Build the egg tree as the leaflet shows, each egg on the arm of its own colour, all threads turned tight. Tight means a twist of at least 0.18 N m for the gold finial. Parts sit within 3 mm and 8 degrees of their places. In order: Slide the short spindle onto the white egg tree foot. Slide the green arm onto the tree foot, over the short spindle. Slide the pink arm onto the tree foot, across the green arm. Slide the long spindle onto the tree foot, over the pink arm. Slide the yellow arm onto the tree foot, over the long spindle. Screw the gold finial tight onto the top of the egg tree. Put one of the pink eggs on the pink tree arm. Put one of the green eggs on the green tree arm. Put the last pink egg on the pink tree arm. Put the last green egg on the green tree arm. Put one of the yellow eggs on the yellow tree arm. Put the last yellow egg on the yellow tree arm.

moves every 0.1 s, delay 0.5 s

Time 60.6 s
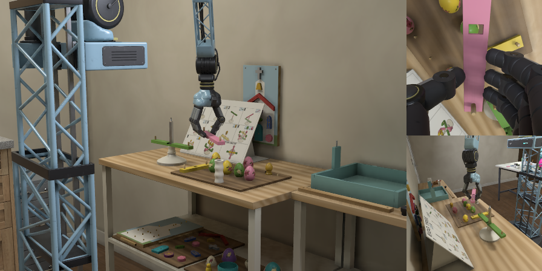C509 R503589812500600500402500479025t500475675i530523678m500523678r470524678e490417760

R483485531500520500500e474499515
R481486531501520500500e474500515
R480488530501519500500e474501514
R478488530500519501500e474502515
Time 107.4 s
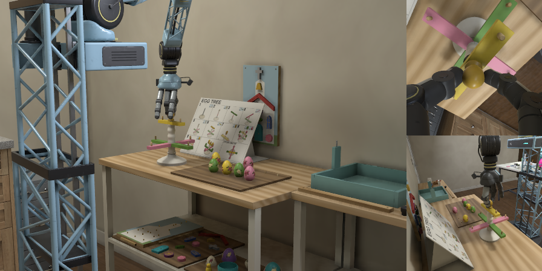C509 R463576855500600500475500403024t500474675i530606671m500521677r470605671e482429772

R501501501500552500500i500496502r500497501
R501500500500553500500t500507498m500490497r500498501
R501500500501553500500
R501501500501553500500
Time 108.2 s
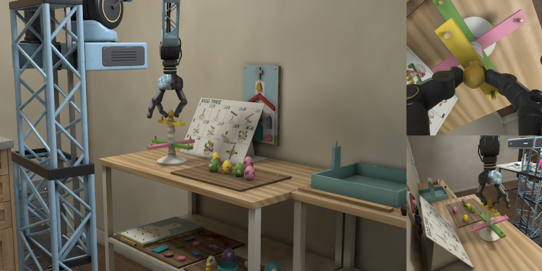C509 R463577856500600500400500498025t500474676i530595676m500522678r470595676e468422777

R500500499500556500500
R501500499500556500500
R500500499500555500500
R500500499500555500500m500489496
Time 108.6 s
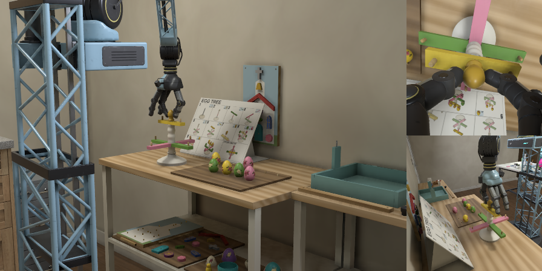C509 R464577856499600500428500570025t500474675i530595676m500522678r470594676e457419780

R500500499501556500500
R500500499501556500500
R499500499500555500500t500507498
R499500499500554501500m500488496
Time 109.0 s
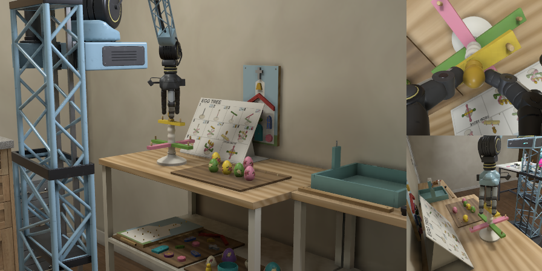C509 R464577855500600500511500599025t500474675i530595676m500522678r470594676e443418784

R499500499500553500500
R499500499500553500500
R499500499500552500500e471509505
R499500500501551500500
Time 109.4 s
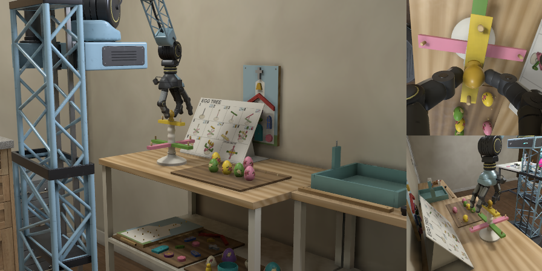C509 R464577855500600500573500568025t500474675i530595676m500522677r470594676e435419786

R499500500500550500500
R499500500500550500500
R498500500500549500500
R498500500501548500500
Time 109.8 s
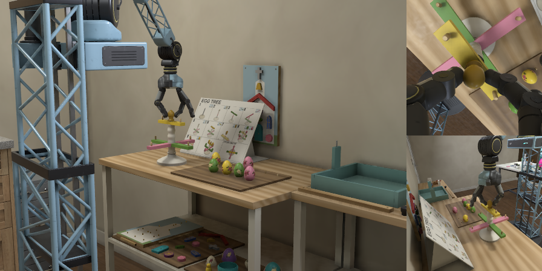C509 R464577855500600500600500497025t500475675i530595676m500522677r470594676e424421788

R498500500501548501500e474515504
R499499500500541501500
R499500500500529500500t500506498m500489496
R499500500500517500500t500503499m500495498
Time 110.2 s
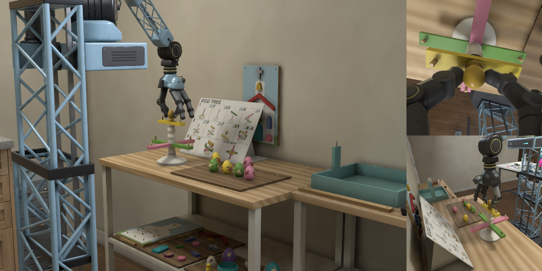C509 R464577855500600500572500431025t500475675i530595676m500522677r470594676e414426790

Rt500499500m500499500
Rm500501500
Rt500499500
Rt500499500m500501500
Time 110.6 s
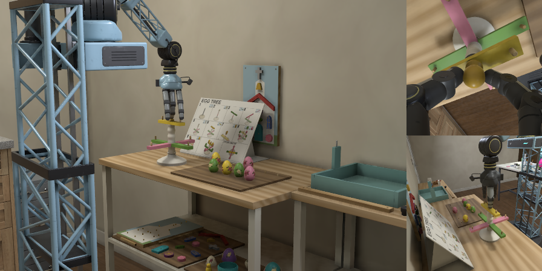C509 R463577855500600500518500402025t500475675i530595676m500522678r470594676e404431791

Rt500498500m500501500
Rt500498500
hold
hold
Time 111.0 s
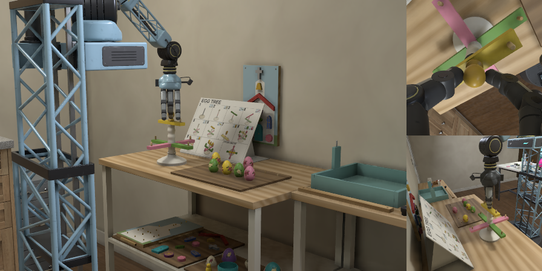C509 R463577855500600500508500400028t500473676i530595676m500524678r470594676e403432791

Ri500512493m500501500r500513494
Ri500517491r500517491
Ri500520488m500502500r500517490
R501499499t500499500i500516489r500516489
Ri500512490r500514490
Ri500509492r500511492
R500500500i500506495r500506495
hold
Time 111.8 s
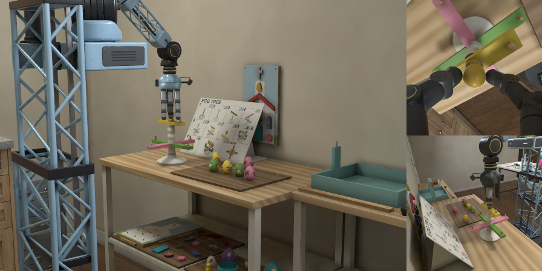C509 R463577855500600500508500400031t500471676i530604672m500526678r470604672e403432791

R500499500500494500500i500502499
R500498499500485500500r500502498
R501498499500472500500e518487497
R502498499500460499500e526483496
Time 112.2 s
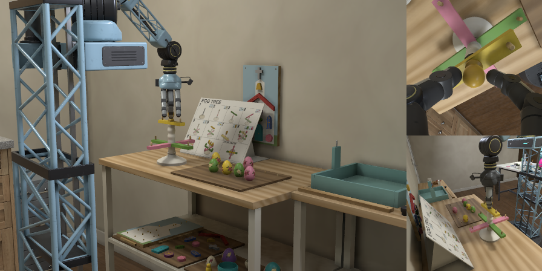C509 R463577855500600500508500400034t500471676i530621660m500527678r470622659e403432791

R502499500500453499500r500503497
R501499500500451500500
R500500500500450500500
R501500499500450500500
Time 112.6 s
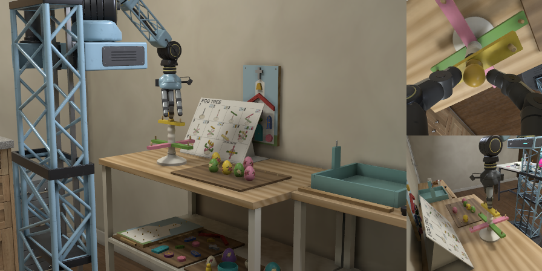C509 R463577855500600500518500402034t500470676i530625656m500527678r470623659e404431791

R501500499499449500500
R501499499499449500500
R501499500500448500500
R501499500500447500500
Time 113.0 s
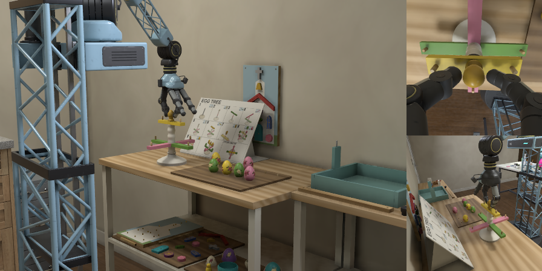C509 R464576855500600500573500432034t500470676i530625657m500527678r470623659e414425789

R501500500500447500500
R500500500500447500500
R500500500500446500500e523497495
R500500500500445500500
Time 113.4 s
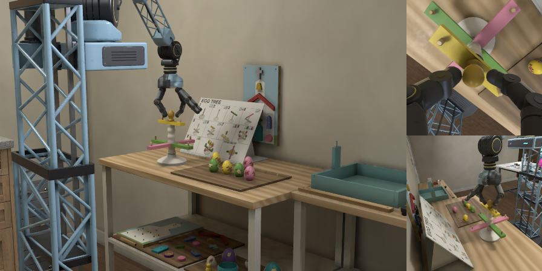C509 R464577855500600500600500499034t500470676i530625657m500527678r470622659e425421788

R500500500500444500500
R501500500499444499500
R501499500499445499500
R499500500500445500500
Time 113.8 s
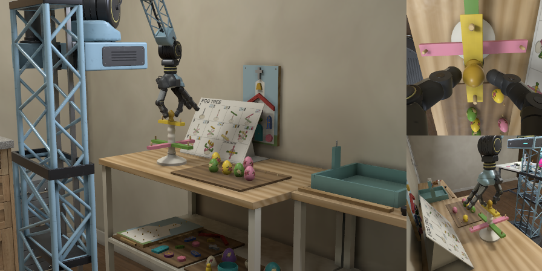C509 R464577855500600500572500569034t500470676i530625657m500527678r470622659e436419785

R500500500500445500500
R501500500500445500500
R500500500500446500500
R499500499499447500500
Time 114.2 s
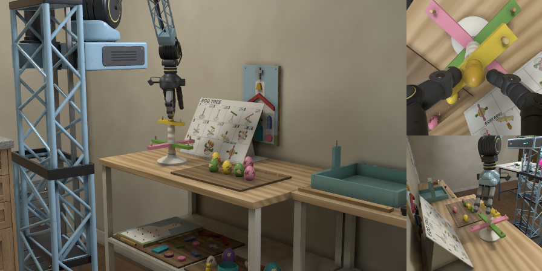C509 R464577855500600500500500600034t500470676i530625657m500527678r470622659e446418783

R499500499499448500500
R500500500500448500500
R500500499500449500500
R500500499500449500500
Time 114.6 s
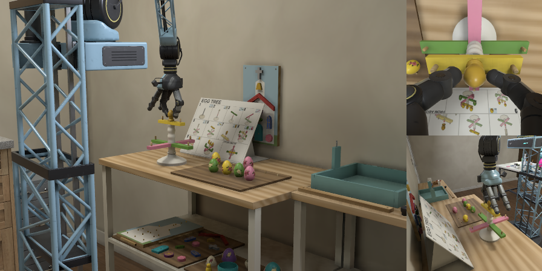C509 R464576856500600500428500569034t500470676i530625657m500527678r470622659e457419780

R499501499500450500500
R500501499500450500500
R500500499500451500500
R500500499500452500500
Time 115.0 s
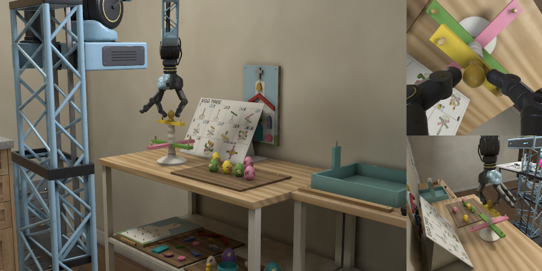C509 R464576856500600500400500499034t500470676i530625657m500527678r470622659e468422777

R500500499500461500500
R500500499500473500500t500501500m500499500r500502498
R499500500500486500500t500504500m500496500
Rt500505500m500495500
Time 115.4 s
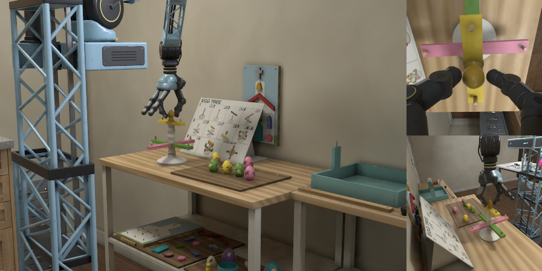C509 R463576855500600500426500432034t500470676i530625657m500527678r470622659e477426773

Rt500501500m500499500
Rt500502499i500499501m500496498r500502498
Rt500506497i500495504m500490496r500499501
Rt500511496i500491507m500484494r500495504
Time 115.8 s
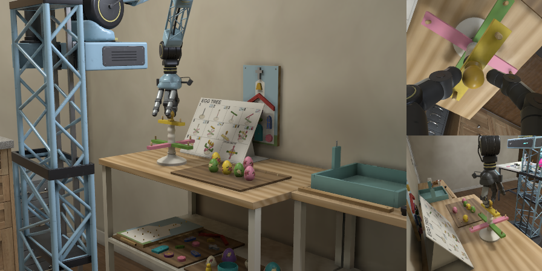C509 R463576855500600500475500403034t500470676i530625657m500527678r470622659e484429771

Rt500513496i500492507m500482494r500492506
Rt500513496i500492506m500482493r500491506
Rt500514496i500492506m500481493r500492506
Ri500492506r500492505
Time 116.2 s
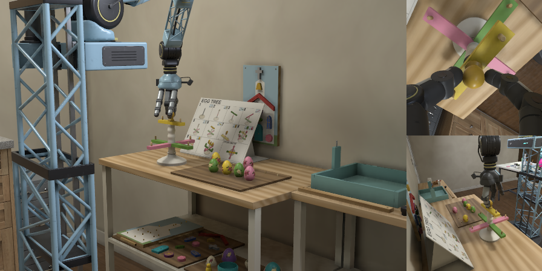C509 R463576855500600500479500402028t500473676i530624657m500523677r470621660e484430771

Rt500513496i500492505m500482494r500492505
Rt500512496r500496502
Ri500497501m500483494r500495503
R499499499t500511496i500496502m500484494r500495503
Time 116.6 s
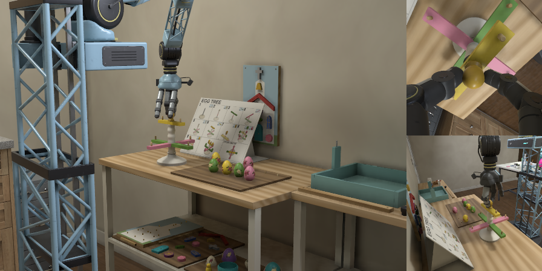C509 R463577855500600500478500402025t500474675i530614666m500522677r470612667e484430771

Ri500494503m500484495
Rt500511497i500493504m500485495
Rr500499500
Rt500510497i500496502m500486495
R500500499500503500500r500499500
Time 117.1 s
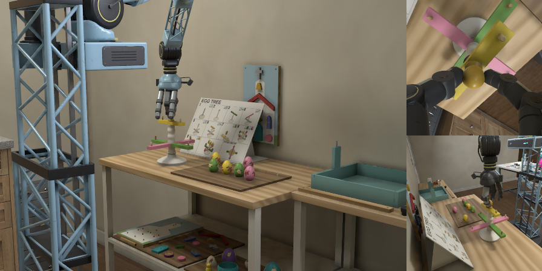C509 R463576855500600500478500402024t500474675i530605672m500522677r470603673e484430771

R500500499500512500500m500487496r500497501
R499501500500524500500t500510497i500499500
R499501500500536500500i500499500m500488496r500497501
R499501500500545500500
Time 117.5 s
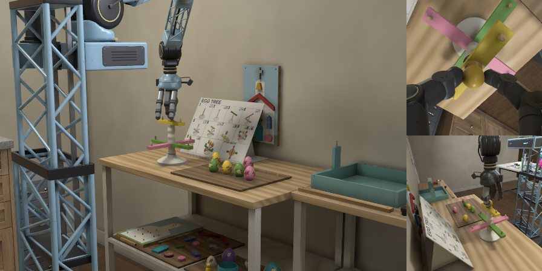C509 R463576855500600500478500402025t500474675i530599675m500522677r470600675e484430771

R500501500500549500500
R500501501500551500500
R500501501500551500500
R500500501501551500500
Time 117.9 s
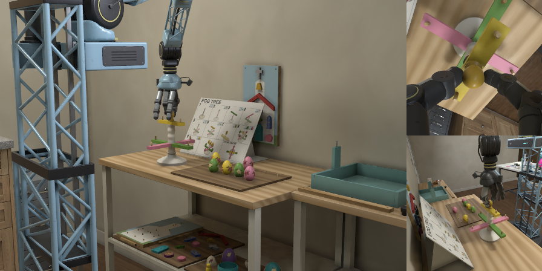C509 R463577855500600500462500408025t500474675i530596676m500522677r470597675e482429772

R500500500501552500500
R501500500500553500500
R501500500500553501500e473494509
R501500500500553500500t500509497i500499500r500499500
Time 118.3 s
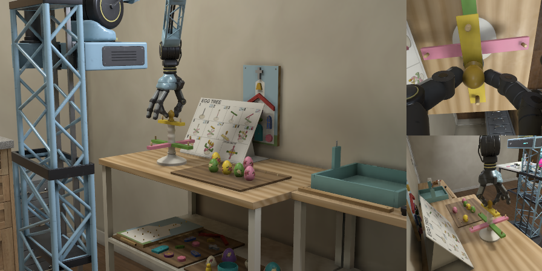C509 R463577855500600500412500452025t500474675i530595676m500522677r470595676e474425775

R501500500500553500500
R501500500500554500500
R501500500501555500500
R501500500501556500500
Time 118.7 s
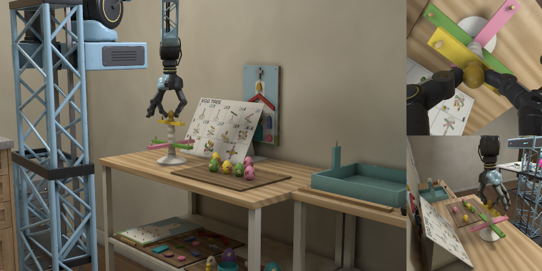C509 R463577856500600500406500535025t500474675i530595676m500522677r470595676e462420779

R501500500500556500500
R501500500500555500500
R500500499500555500500
R500500499501556500500
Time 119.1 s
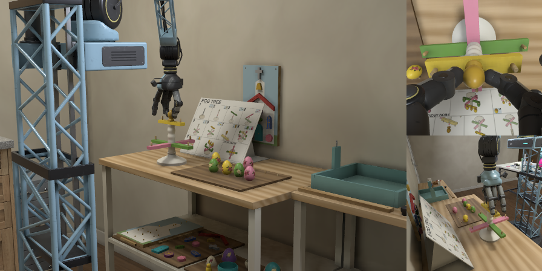C509 R464577856500600500449500586025t500474675i530594676m500522677r470594676e454419781

R500500499501555500500
R500500499500554500500
R500500499500553501500
R499500499500553501500
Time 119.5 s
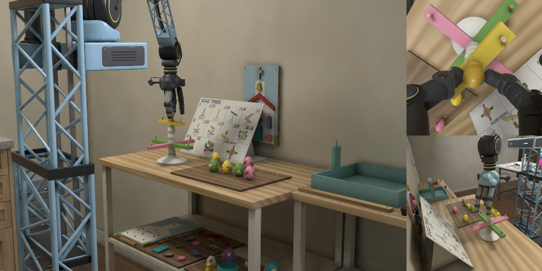C509 R464577855500600500527500596025t500474675i530594676m500522677r470594676e443419784

R499500499500553500500
R499499499500552500500
R499499499500551500500
R499500500500550500500e472511505
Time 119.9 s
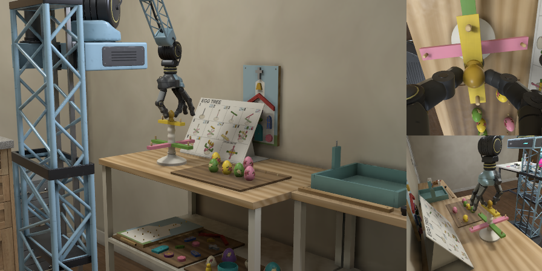C509 R464577855500600500588500548025t500474675i530594676m500522677r470594676e432420786

R499500500500550500500
R499499500500550500500
R499500500501549500500
R499500500501542500500
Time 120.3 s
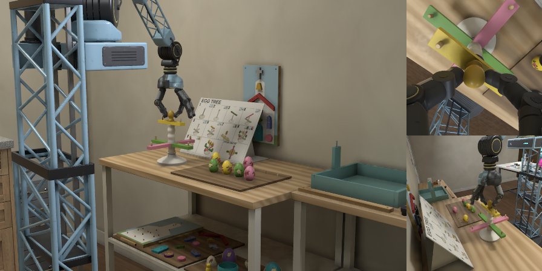C509 R464577855500600500593500464025t500475675i530594676m500522677r470594676e420423789

R499499500500531500500
R499499500500518500500t500504499m500493498
R499499500500507500500t500501500m500499500
Rt500499500m500501500
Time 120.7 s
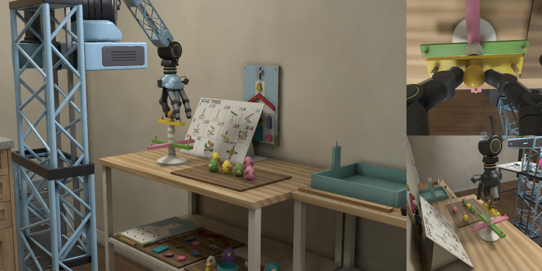C509 R464577855500600500546500411025t500475675i530594676m500522677r470594676e409428790

hold
Rt500499500m500501500
R500500499t500498500i500502499m500501500r500502499
hold
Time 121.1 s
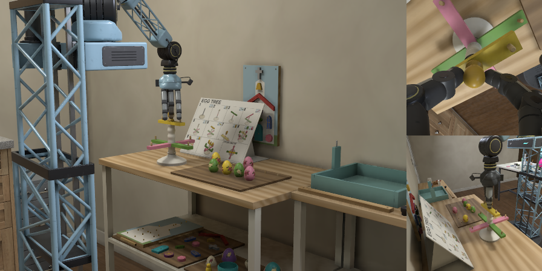C509 R463577855500600500509500400025t500475675i530594676m500523677r470594676e406430791

hold
Ri500510495m500501500r500510495
Ri500519489r500515492
Rt500499500m500502500r500521488
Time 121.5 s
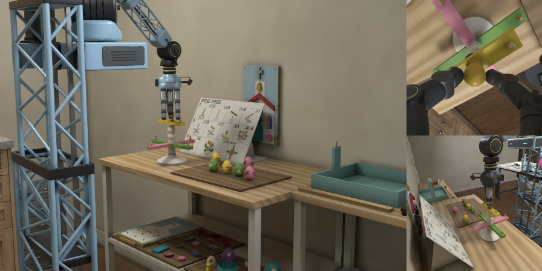C509 R463577855500600500508500400029t500473676i530595676m500525678r470594676e406430791

Ri500515490r500518488
Ri500510493r500514490
R500500500500495500500i500508494
R501499500500486500500i500507495r500505496
R501499499500474500500e509495499
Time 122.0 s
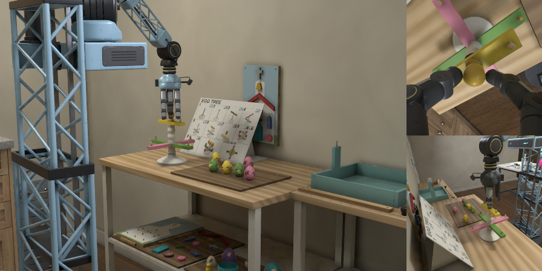C509 R463577855500600500508500400031t500472676i530608669m500526678r470606670e406430791

R502499499500462500500
R502499499500454500500
R502499500500450500500
R502500500500449500500
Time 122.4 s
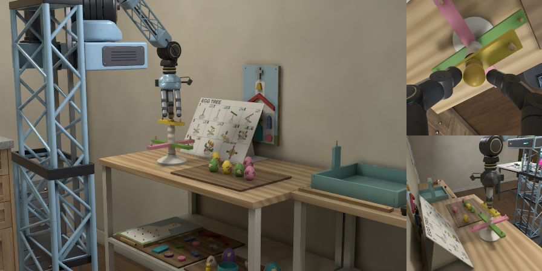C509 R463577855500600500514500401033t500471676i530621660m500527678r470623658e406430791

R501500500500449500500
R500499501500450500500
R501499500500449499500
R501499500500448499500
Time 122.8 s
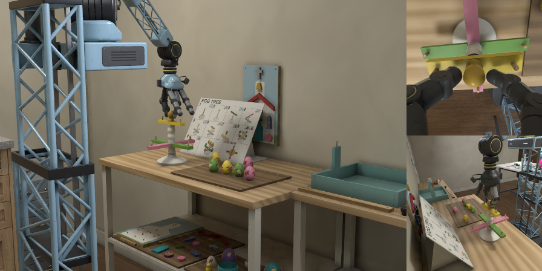C509 R464577855500600500565500424033t500471676i530625657m500527678r470624657e412426790

R501499500500447500500e523495496
R501500500499447500500
R500501500499447500500
R500500500500446500500
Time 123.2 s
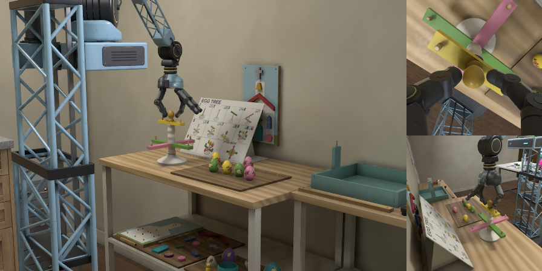C509 R464577855500600500599500487033t500471676i530624657m500527678r470624657e422422788

R501500500500445500500
R500499500500445500500
R499499500500445500500
R500500500500444500500
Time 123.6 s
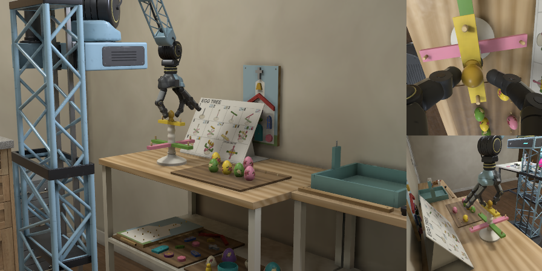C509 R464577856500600500580500560034t500471676i530624657m500527678r470624657e431420786

R500500500499444500500
R500500500499445500500
R499500500500446500500
R499501499500447500500
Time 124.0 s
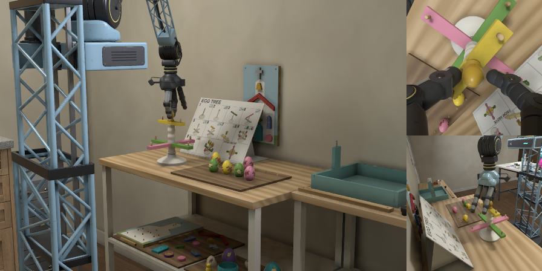C509 R464577856500600500512500599034t500471676i530624657m500527678r470624657e443419784

R500500498500447500500
R500500499500447500500
R500500499500448500500
R499500499500449500500
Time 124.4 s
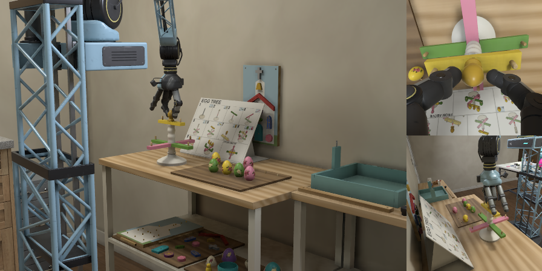C509 R464577856500600500436500577034t500471676i530624657m500527678r470624657e454419781

R500500499500449500500
R500500499500449500500
R500501499500450499500
R500500499500451499500
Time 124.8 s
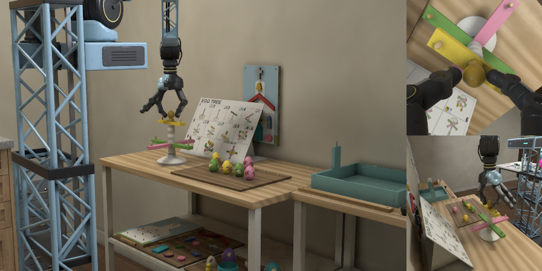C509 R463577856500600500401500511034t500471676i530624657m500527678r470624657e465421778

R500500499499452500500
R501500499500460500500
R501500499500472500500
R499500499500485500500t500504500m500496500
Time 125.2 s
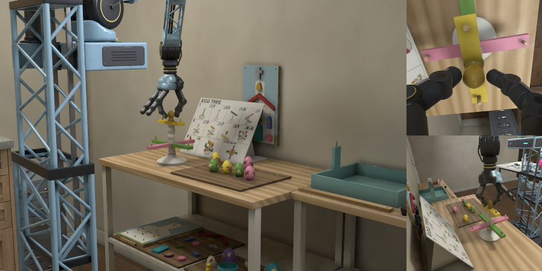C509 R463577856500600500420500440034t500471676i530624657m500527678r470624657e475425774

R499500500500494500500t500505500m500495500
hold
Rt500502499m500497499
Rt500505498i500496503m500491497r500496503
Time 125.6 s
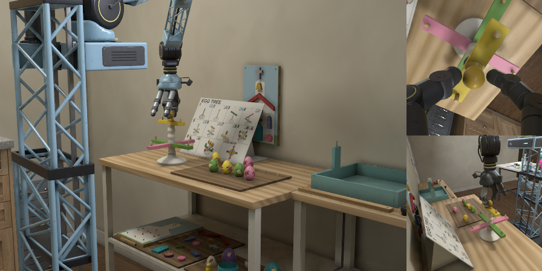C509 R464577855500600500470500405034t500471676i530624657m500527678r470624657e483429772

Rt500508497i500492507m500487495r500492507
Rt500509497r500492507
Rt500509497i500492506m500488495r500492506
Rt500511497i500492506m500485495r500492506
Rt500512497i500492506r500492505
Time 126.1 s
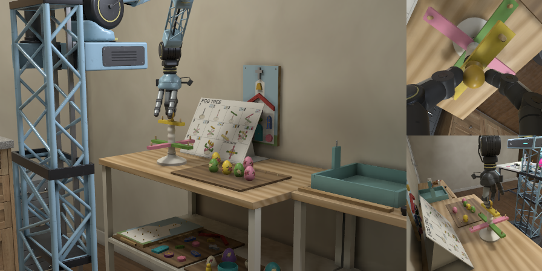C509 R463577855500600500479500402028t500473676i530624657m500524678r470624657e484430771

Ri500492505r500492505
R500500499500507500500r500493505
R500501499500517500500t500510497i500497502r500492505
R500501500500530500500i500495503m500486496r500495503
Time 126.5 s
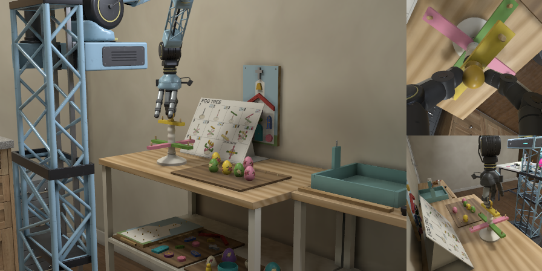C509 R463577855500600500479500402025t500474675i530617664m500522677r470616664e484430771

R500501500500541500500t500509497m500487496r500500499
R500501500500547501500i500497501m500488496r500500499
R500501501500550501500t500508497i500499500r500498501
R500501501500551500500i500498501m500489496r500494503
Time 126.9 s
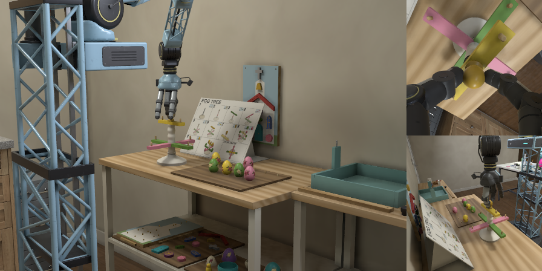C509 R463577855500600500472500404025t500474676i530606671m500522677r470607671e483429772

R500501501500551500500i500496502m500488496r500494503e473490510
R500501501500551500500m500487496r500496502
R500500501500552500500t500509497m500486495r500497501
R500500501501552500500t500510497i500497501m500485495
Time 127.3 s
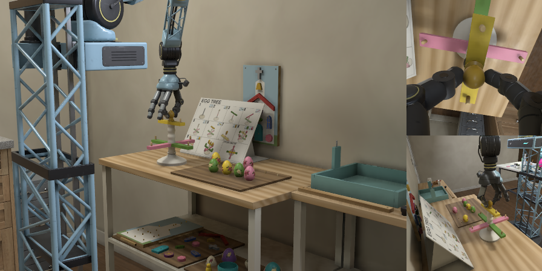C509 R463577856500600500424500436025t500475675i530602673m500523677r470603673e476426774

R500500501501553500500r500498501
R501500502500553500500i500497501r500499500
R501500502500554500500
R501500501500555500500
